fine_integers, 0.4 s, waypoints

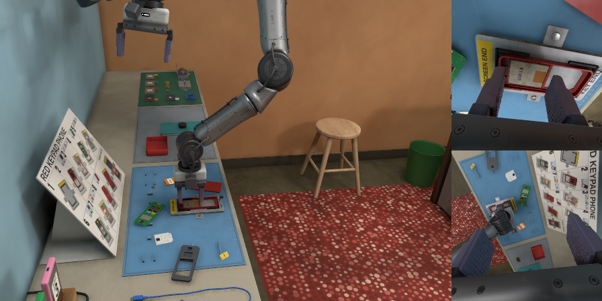R 527 168 517, 20 -3 -98, 52 -84 13, 94. L 384 190 40, 2 1 -100, -61 79 0, 53. Base. Camera 1257 779 771, -78 -42 -48, -48 88 2
52713,16770,51679,29223,8524,2745,9400,38372,19027,4038,-10094,29558,98,5325,0,0,0

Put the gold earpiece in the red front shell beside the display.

52703,16776,51673,29222,8524,2743,9400,38326,19087,4696,-10107,29564,109,5325,20,15,0
